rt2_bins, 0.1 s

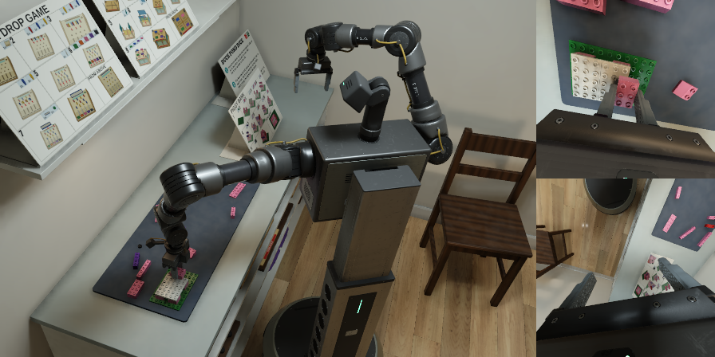R 453 60 1299, 0 0 -100, 0 100 0, 110. L 17 625 868, 0 0 -100, 85 -52 0, 31. Base. Camera -1102 649 2266, 73 -21 -66, -22 -97 6

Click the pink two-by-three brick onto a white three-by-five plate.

0 128 128 128 128 128 128 0 128 127 128 128 128 128 255 128 128 128
